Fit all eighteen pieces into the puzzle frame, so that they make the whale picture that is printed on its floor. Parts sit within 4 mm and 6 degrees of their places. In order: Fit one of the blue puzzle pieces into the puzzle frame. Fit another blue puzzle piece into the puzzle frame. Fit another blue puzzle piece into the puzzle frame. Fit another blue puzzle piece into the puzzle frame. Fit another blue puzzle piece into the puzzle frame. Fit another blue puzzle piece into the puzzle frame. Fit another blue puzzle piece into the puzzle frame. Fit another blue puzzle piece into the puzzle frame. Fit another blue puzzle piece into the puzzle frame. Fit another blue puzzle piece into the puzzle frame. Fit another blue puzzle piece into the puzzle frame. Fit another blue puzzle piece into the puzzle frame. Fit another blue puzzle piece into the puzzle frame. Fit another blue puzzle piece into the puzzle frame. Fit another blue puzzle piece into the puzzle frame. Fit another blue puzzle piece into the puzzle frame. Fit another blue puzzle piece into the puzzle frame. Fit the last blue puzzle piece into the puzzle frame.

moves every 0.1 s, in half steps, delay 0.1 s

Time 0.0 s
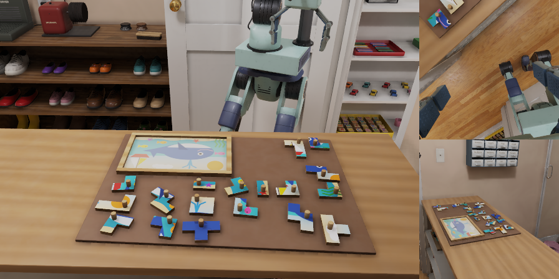C532 R571593530500600500411500545138e559500615

hold
B503499500
B512498500
B525496500
B537495500
B546493500
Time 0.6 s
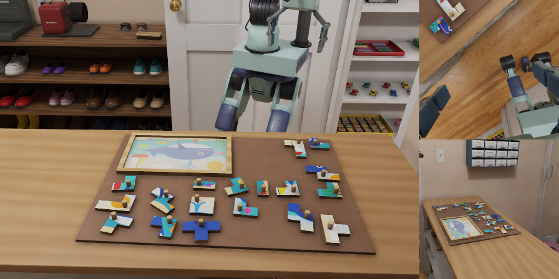C532 R567593524500600499411500545138e556500610

B553492499
B559491499
B563490500
B563490500
B560490500
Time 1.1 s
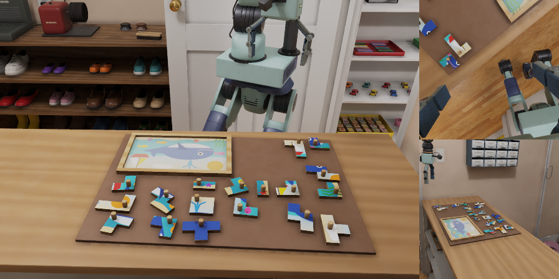C532 R548593498500600500411500545138e539500586

B557491499
B550492499
B541494500
B531495500
B520497500
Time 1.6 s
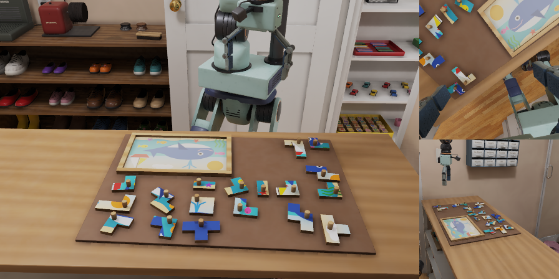C532 R532593475500600500411500545138e522500561

hold
hold
hold
hold
hold
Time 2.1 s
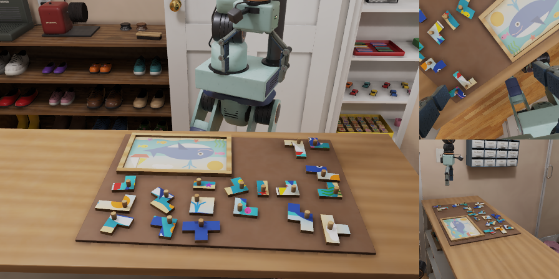C532 R530593473500600500411500545138e519500557

hold
R486508491500498500460
R472518480500498500460
R453528464500496500460
R440536452500494500460
R427544444500494500460
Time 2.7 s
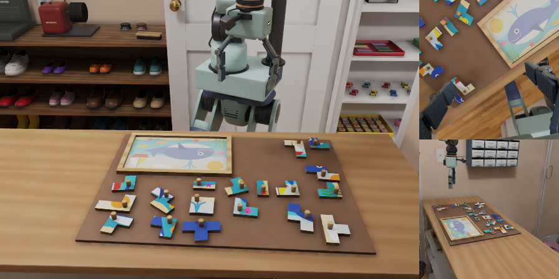C532 R524596468500600500410500543114e517501553

R419550438500494500460
R414550434500494500460
R413552433498492501460
R413552433497492500468
R414552434497492500500
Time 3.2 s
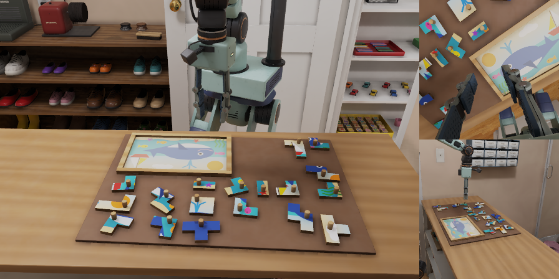C532 R502610451501600501407500537041e506510534

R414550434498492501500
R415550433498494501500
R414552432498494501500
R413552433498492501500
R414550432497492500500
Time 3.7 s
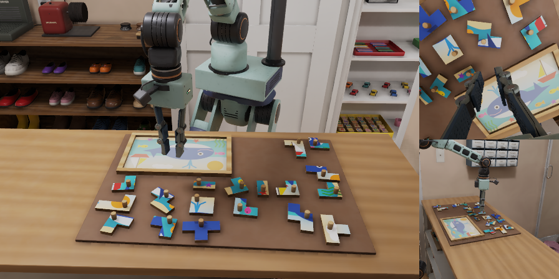C532 R478624434501600501405501531024e493526515

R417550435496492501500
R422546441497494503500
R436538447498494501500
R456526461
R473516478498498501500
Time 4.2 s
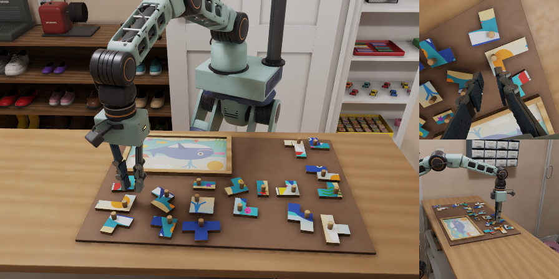C532 R456637418501600501403501524024e484554499

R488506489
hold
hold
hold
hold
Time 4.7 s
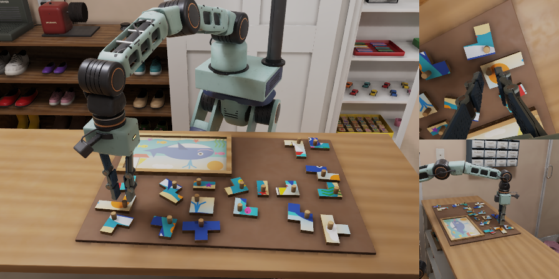C532 R452639415501600500403501523024e483562496

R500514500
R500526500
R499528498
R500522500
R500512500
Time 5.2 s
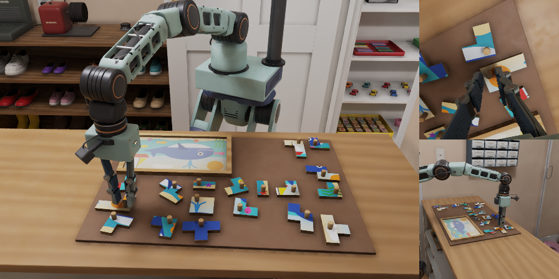C532 R452643414501600500403501523024e483563496

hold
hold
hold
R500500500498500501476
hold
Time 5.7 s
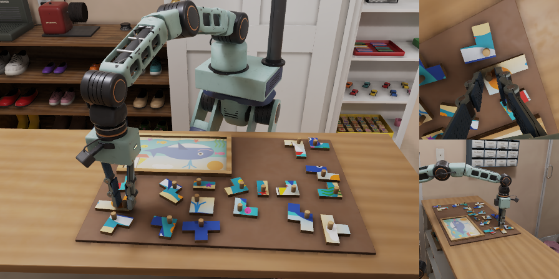C532 R452645414500600500403500523024e482563496

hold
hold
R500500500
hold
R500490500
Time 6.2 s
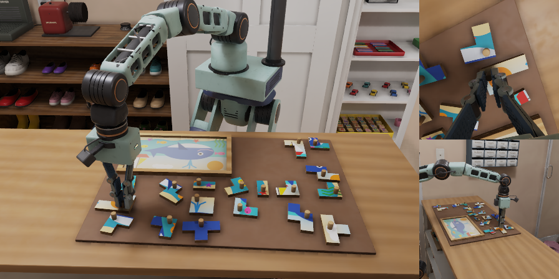C532 R452645415500600500403500523011e483562497

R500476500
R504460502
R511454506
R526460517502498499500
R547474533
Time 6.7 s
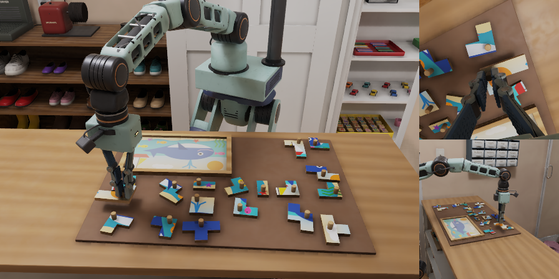C532 R454636415500600499403500523010e483558498

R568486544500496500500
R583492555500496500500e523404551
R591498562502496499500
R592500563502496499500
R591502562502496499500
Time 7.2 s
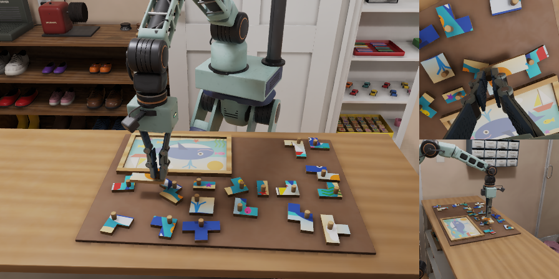C532 R475634429500600499402500520010e489534509

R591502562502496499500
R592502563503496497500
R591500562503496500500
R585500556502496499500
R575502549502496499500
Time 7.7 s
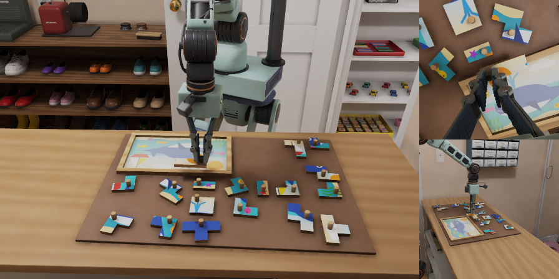C532 R500634446500600499401500516010e500519520

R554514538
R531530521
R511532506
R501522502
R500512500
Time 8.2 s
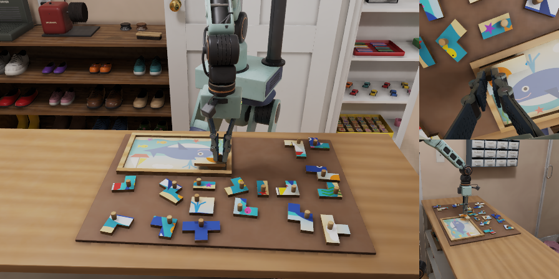C532 R510639452500600500401500515010e505516523

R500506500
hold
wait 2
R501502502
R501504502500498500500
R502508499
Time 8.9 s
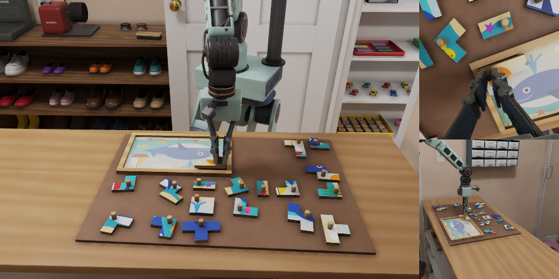C532 R510641452501600500401501515010e505517522

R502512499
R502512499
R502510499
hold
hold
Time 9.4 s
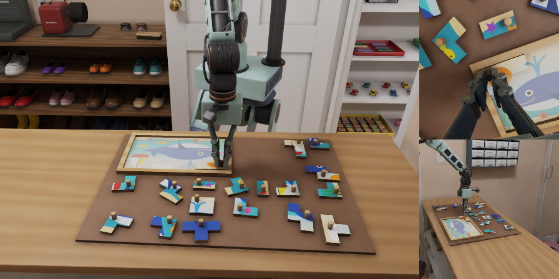C532 R511643452501600500401501514010e505518520

hold
R500500500500500500513
hold
hold
hold
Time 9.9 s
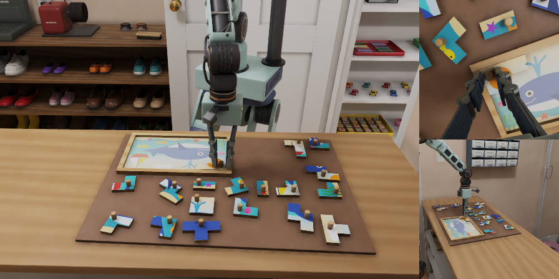C532 R511643452501600500401501514024e505518520

R500490500
R500474500
R506464498
R516464494
R535474488
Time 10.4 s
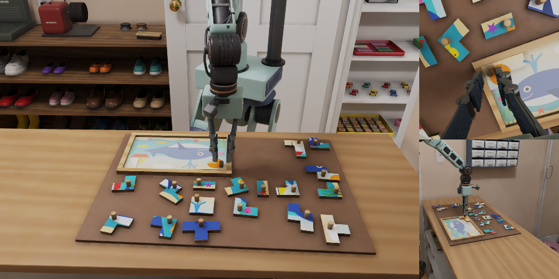C532 R512638452500600500401500514024e505516522

R558484479
R583492470
R598496463
R605500462
R606500461
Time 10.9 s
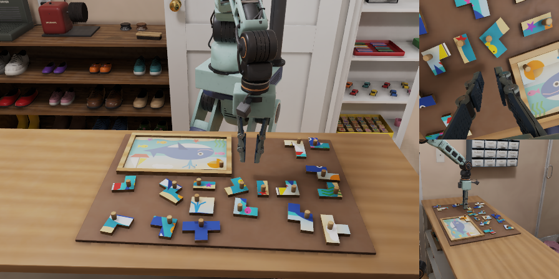C532 R532634444500600500401500514024e513518518

R606500461
R606500461
R608504462e547542462
R608508462e549548462
R600512463e555552466
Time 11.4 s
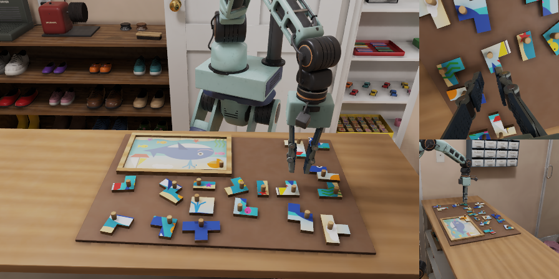C532 R561635433500600501401500514024e526528507

R590516467497500500500e553552470
R567516476
R544514483
R523508490
R509504495
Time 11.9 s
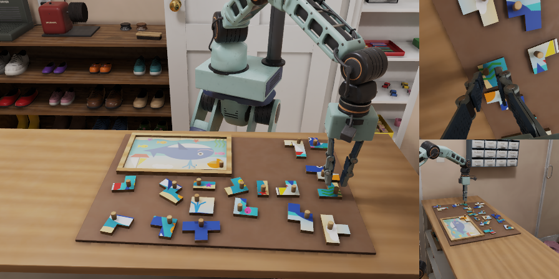C532 R580639426500600500401500514024e539542499

hold
hold
hold
R501514502
R501526502
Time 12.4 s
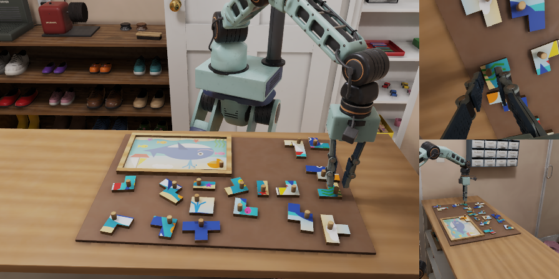C532 R580639426500600500401500514024e539542499

R500528500
R500520500
R500512500
hold
hold
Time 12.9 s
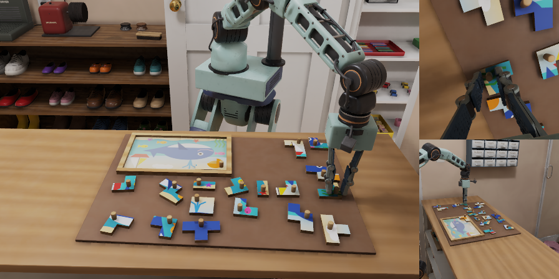C532 R580645426500600500401500514024e540544498

hold
R500500500500500500476
hold
hold
hold
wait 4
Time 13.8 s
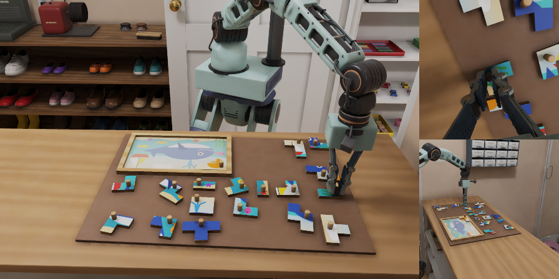C532 R580645426500600500401500514011e540544498

R500490500
R500474500
R497462503
R492454507500496500500
R474460522502484499500
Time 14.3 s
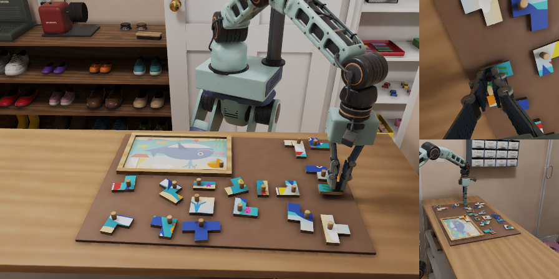C532 R580640426500600499401500514010e539542499

R450472543502466499500
R428484563500452500500
R414494575501444502500
R411500580501440502500
R406502581501438502500
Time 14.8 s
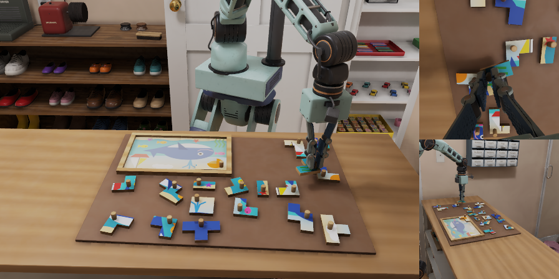C532 R566633439501600499402500480010e527526510

R406500581503438500500
R408500583503438500500
R408500583501438502500
R408500583501438502500e451466569
R408500580504438502500
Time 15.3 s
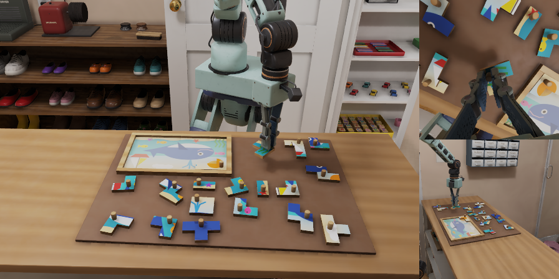C532 R540633462501600498430499429010e511512529

R405500583503438500500
R414502578501442502500
R423502570501448502500
R444512549503460500500
R470528523503478500500
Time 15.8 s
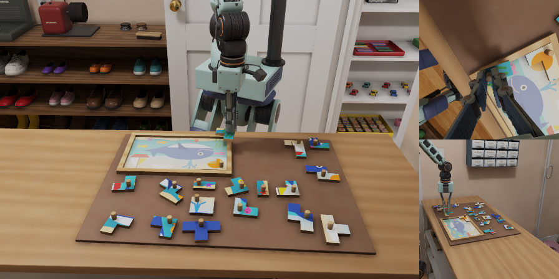C532 R515634485501600499481499402010e503504550

R490532506
R498524501
R500512500
R500504500
hold
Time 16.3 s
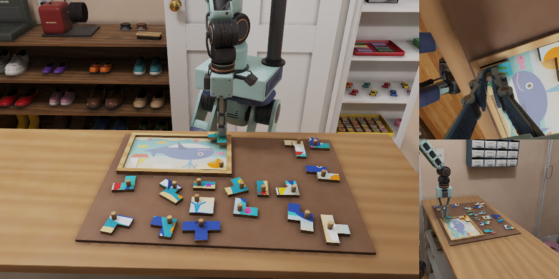C532 R512640487501600500488500401010e501505546

hold
hold
R499502498
R499506498
R500510500
R501512502
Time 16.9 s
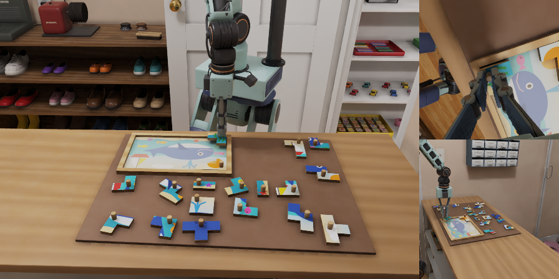C532 R512641487501600500487500401010e500506546

R501512502497498500500
R503510500
R503506503500500500500
R501502502
hold
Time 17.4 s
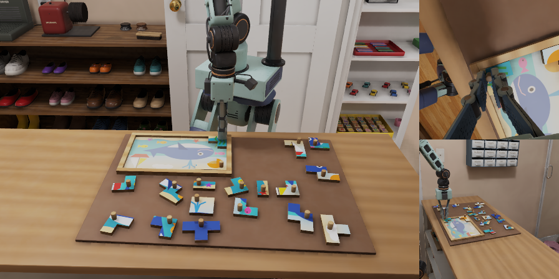C532 R513643487501600499488499401010e500506544

hold
R500500500500500500514
hold
hold
hold
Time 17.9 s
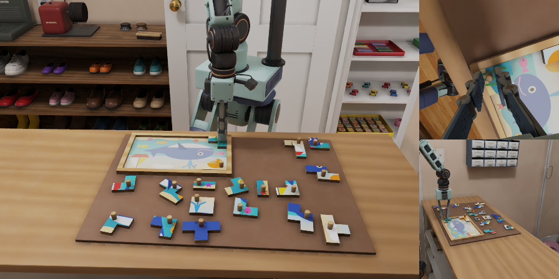C532 R513643487501600499488499401025e500506544

R500490500
R500472500
R502464496500504500500
R505466488500510500500
R512474468500528500500
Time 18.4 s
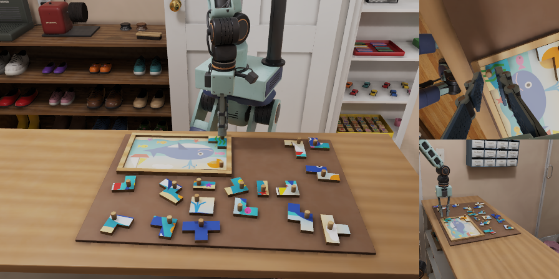C532 R513638487501600499486499401025e502505548

R523484441500552500500
R534492414500572500500
R541498398500588500500
R544500393500594500500
R545500390500596500500
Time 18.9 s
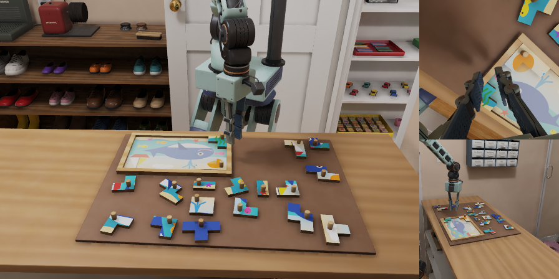C532 R521634466500600499431500428025e504509536

R546502388500598500500
R546508388497598500500
R543514394497592500500
R538516406497582500500
R528516428497564500500
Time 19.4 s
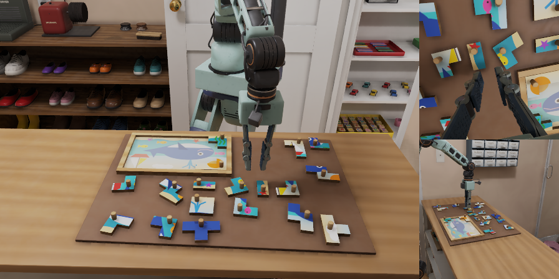C532 R533636436500600501400500508025e513523513

R517512459497538500500
R506508479497518500500
hold
hold
hold
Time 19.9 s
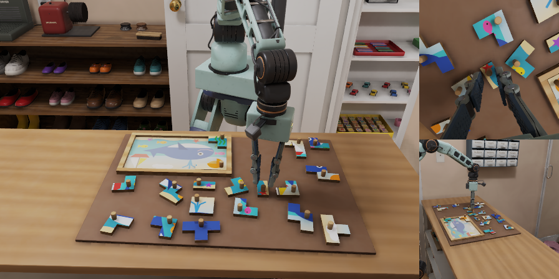C532 R536639428500600500406500533025e518531505

hold
R500514500
R500526500
R500528500
R500520500
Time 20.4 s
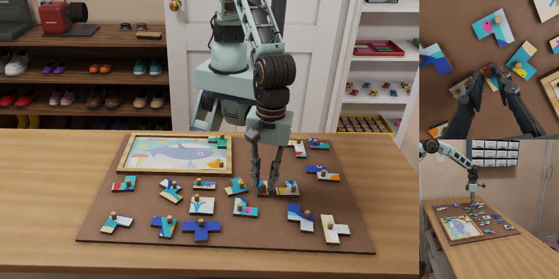C532 R536643428500600500406500533025e518532504

R500512500
hold
hold
hold
R500500500500502500475
hold
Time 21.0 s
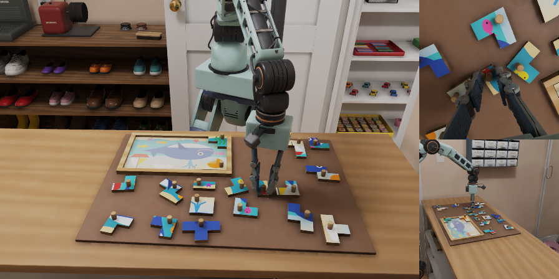C532 R536645428500600500406500533024e518532504

hold
hold
hold
hold
R501490502
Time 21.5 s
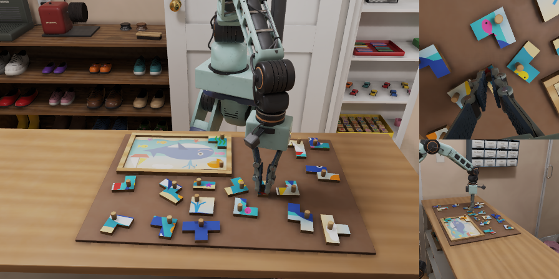C532 R536645428500600500406500534010e518532504

R501474502
R497462503500498500500
R492456507502494499500
R481460524502480499500
R461472550500462500500
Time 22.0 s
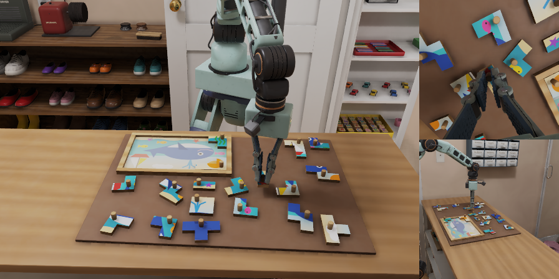C532 R535636429501600500405501530010e518529506

R445484574500446500500e454450556
R433494587500434500500e447452564
R428500591501428502500e450456567
R428500594501426502500
R430500596503426500500
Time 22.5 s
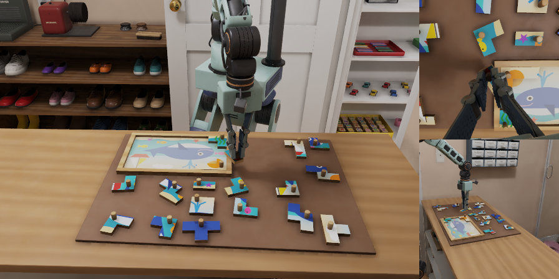C532 R518634451500600499404500473010e506516523

R430500593503428500500
R427500596503426500500
R430500593501428502500
R433502590501430502500
R442502580503438500500
